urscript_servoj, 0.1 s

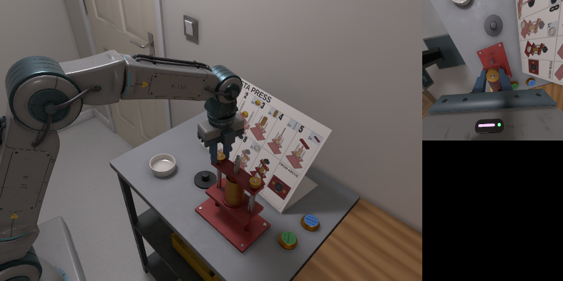R joints -7 24 -8 86 4 69 93, 593 12 1083, 2 1 -100, 100 -8 2, 27. Torso joints 506. Camera 240 -465 1641, 43 63 -65, 84 -55 2
servoj([-0.1190, 0.4123, -0.1375, 1.5076, 0.0662, 1.2070, 1.6235])
rq_move(192)
set_torso([0.506])

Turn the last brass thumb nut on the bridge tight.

servoj([-0.1859, 0.4140, -0.2330, 1.5106, 0.1108, 1.2078, 2.0729])
rq_move(206)
